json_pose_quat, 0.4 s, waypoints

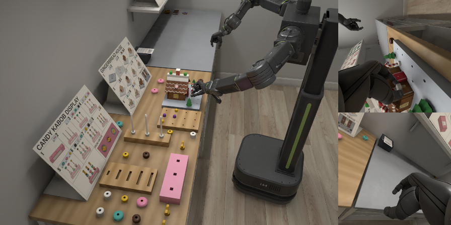R 500 -116 163, 0 0 -100, 97 -26 0, 20, tips 13 17 105, 13 62 106, 5 36 62, -8 34 56, -18 33 50. L 495 325 69, 77 19 -61, -25 97 -1, 6, tips 13 -25 104, 13 -51 105, 6 -38 53, -9 -36 47, -18 -35 43. Base. Camera 79 1582 969, 32 -72 -62, -92 -40 -1
{"right": {"position": [0.500, -0.116, 0.163], "rotation": [0.001, -0.793, -0.609, 0.001], "gripper": 0.020, "thumb": [0.013, 0.017, 0.105], "index": [0.013, 0.062, 0.106], "middle": [0.005, 0.036, 0.062], "ring": [-0.008, 0.034, 0.056], "little": [-0.018, 0.033, 0.050]}, "left": {"position": [0.495, 0.325, 0.069], "rotation": [0.440, -0.112, 0.890, 0.052], "gripper": 0.006, "thumb": [0.013, -0.025, 0.104], "index": [0.013, -0.051, 0.105], "middle": [0.006, -0.038, 0.053], "ring": [-0.009, -0.036, 0.047], "little": [-0.018, -0.035, 0.043]}, "base": [0.000, 0.000, 0.000]}

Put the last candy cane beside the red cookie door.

{"left": {"position": [0.505, 0.319, 0.055], "rotation": [0.444, -0.093, 0.890, 0.042], "gripper": 0.000, "thumb": [0.014, -0.033, 0.102], "index": [0.014, -0.044, 0.103], "ring": [-0.009, -0.037, 0.047], "little": [-0.018, -0.036, 0.043]}}
